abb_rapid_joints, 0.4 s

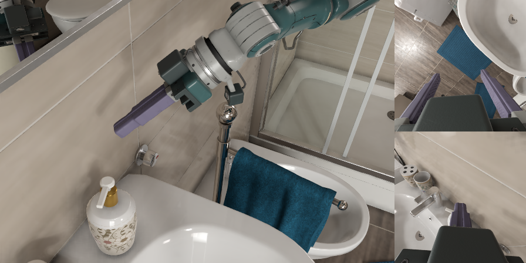R joints 25 30 -31 87 7 -51 40, 519 -248 283, 78 -8 -62, -10 -100 0, 0. L joints 59 46 -59 74 67 -91 22, 397 295 291, 0 0 -100, 0 -100 0, 80. Torso joints 857. Camera 588 224 698, -27 -69 -67, -94 33 4
T_ROB_R: MoveAbsJ [25.3,30.2,-31.0,86.7,7.2,-51.3,40.1], vmax, fine, tool0;
T_ROB_R: g_MoveTo 0.0;
T_ROB_L: MoveAbsJ [58.6,45.8,-58.7,73.8,67.5,-91.0,21.8], vmax, fine, tool0;
T_ROB_L: g_MoveTo 80.0;
Set_torso [856.6];

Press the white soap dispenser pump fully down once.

T_ROB_R: MoveAbsJ [25.5,30.5,-30.8,87.4,7.6,-52.2,39.9], vmax, fine, tool0;
T_ROB_L: MoveAbsJ [59.0,46.0,-58.5,74.2,67.6,-91.7,22.0], vmax, fine, tool0;
Set_torso [813.8];
